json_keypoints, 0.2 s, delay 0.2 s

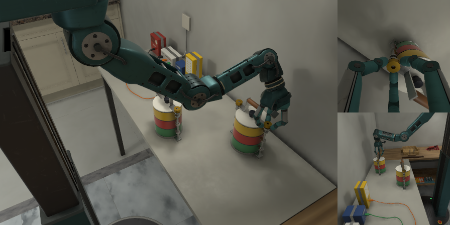R 608 -75 182, 0 0 -100, -28 96 1, 27, tips 0 -21 152, 20 12 152, -18 10 153. Base. Camera 8 -565 860, 30 69 -66, 90 -43 -4
{"arm": {"points": [608.4, -75.3, 301.9, 614.3, -97.4, 181.8, 601.3, -52.2, 182.0], "thumb": [0.0, -21.4, 152.3], "index": [19.9, 11.5, 151.6], "middle": [-18.2, 10.5, 152.5]}, "base": [0.0, 0.0, 0.000]}

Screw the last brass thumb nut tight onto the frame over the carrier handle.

{"arm": {"points": [607.8, -76.4, 301.3, 613.0, -88.3, 181.2, 601.3, -63.6, 181.4], "thumb": [0.0, -15.7, 149.9], "index": [11.5, 6.1, 148.4], "middle": [-9.6, 5.4, 148.1]}, "base": [0.1, 0.0, 0.000]}
